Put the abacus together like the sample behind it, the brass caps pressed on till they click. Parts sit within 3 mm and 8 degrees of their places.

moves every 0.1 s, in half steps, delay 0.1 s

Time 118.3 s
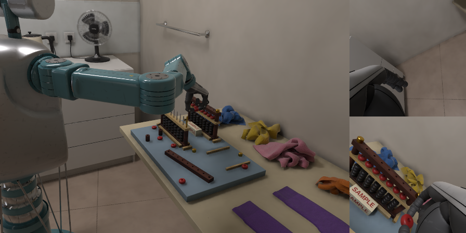C524 R525610507500600500588500548008t518530606i518563608m507544563e497563421 L343646578492599489440486421096t515512623i521394624m504394625e270610530

R421486575
R423490574
R425496570e509492579
R437512559e505494570
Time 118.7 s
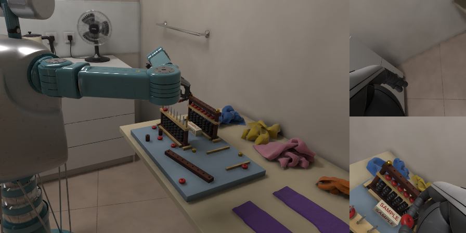C524 R511608520500600500588500548008t517530606i518563608m507544563e499563433 L343646578492599489440486421096t515512623i521394624m504394625e270610530

R454526545
R474532526
R490528510
R498516501
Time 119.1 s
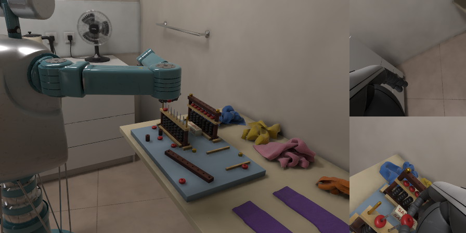C524 R502613529500600500588500548008t517530606i518563608m507544563e500563445 L343646578492599489440486421096t515512623i521394624m504394625e270610530

hold
hold
hold
R500506500
R500512500
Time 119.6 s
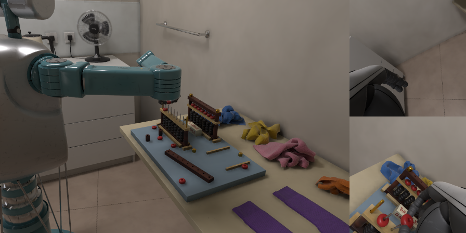C524 R502615529500600500588500548008t517530606i518563608m507544563e500564445 L343646578492599489440486421096t515512623i521394624m504394625e270610530

R502516499
R502520499
R500532500
R500540500
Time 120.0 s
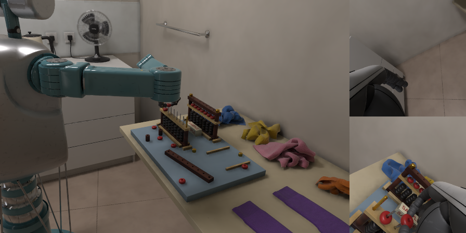C524 R502618529500600500588500548008t517530606i518563608m507544563e500566445 L343646578492599489440486421096t515512623i521394624m504394625e270610530

R500534500
R499522498
R500510500
hold
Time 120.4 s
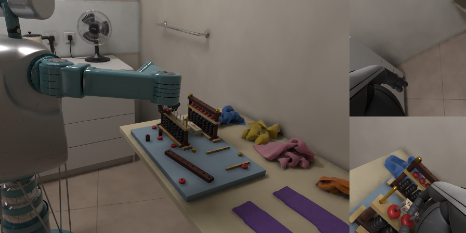C524 R502625528500600500588500548008t517530606i518563608m507544563e500568445 L343646578492599489440486421096t515512623i521394624m504394625e270610530

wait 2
Rt500502499i501496499
R500498500t500499500i500499500
Ri500501500
R500498500t500498500i500501499
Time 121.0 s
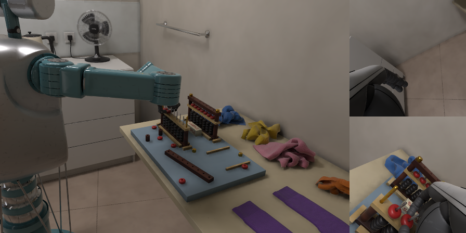C524 R502625528500600500588500548009t517530607i518563608m507544563e500569445 L343646578492599489440486421096t515512623i521394624m504394625e270610530

R500496500t500498499i500502499
R500490500t500497500i500503500
R499478498t499493500i499508500m500499504
R501464494m500500506
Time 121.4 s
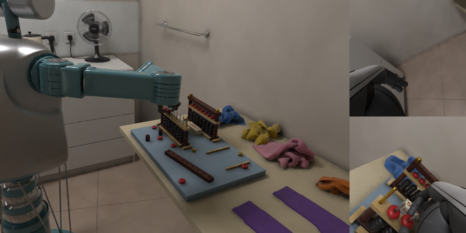C524 R502623528500600500588500548013t518526606i518566608m507544563e500568445 L343646578492599489440486421096t515512623i521394624m504394625e270610530

R506446474t499496500i499504500m500500506
R509438450m499500506e499470447
R512450423m499500505
R513470405m500500504
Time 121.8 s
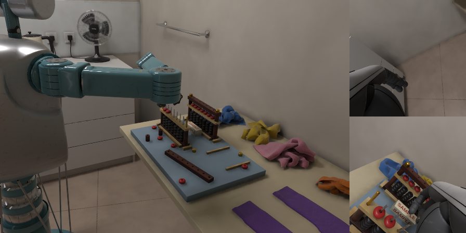C524 R503614523500600501588500548021t516521606i517572608m507543570e500564439 L343646578492599489440486421096t515512623i521394624m504394625e270610530

R515490396
R517502395
R517512395m500500501
R516518398
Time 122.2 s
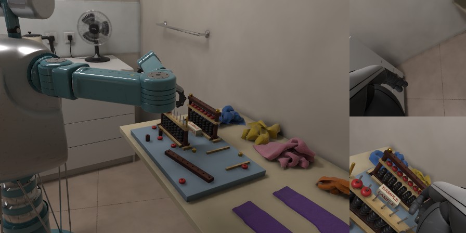C524 R507610499500600501588500548021t516521606i517572608m507543574e493563411 L343646578492599489440486421096t515512623i521394624m504394625e270610530

R516520398
R516522398
R517522395e422502411
R515524396e416504420
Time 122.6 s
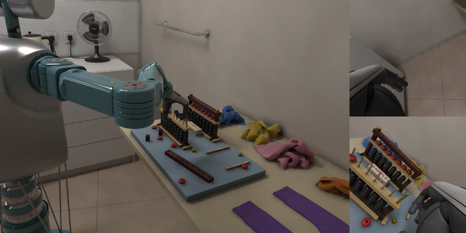C524 R510614480500600501588500548021t516521606i517572608m506543574e483563394 L343646578492599489440486421096t515512623i521394624m504394625e270610530

R516526398e414500426
R516532401e417496441
R517538402e423496454
R515548406
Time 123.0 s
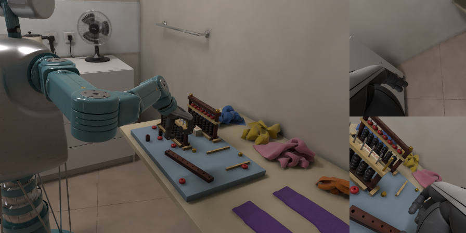C524 R513620459500600501587500548021t516521606i517572608m506543574e465563379 L343646578492599489440486421096t515512623i521394624m504394625e270610530

R514556416
R510568427
R507568451
R505562472
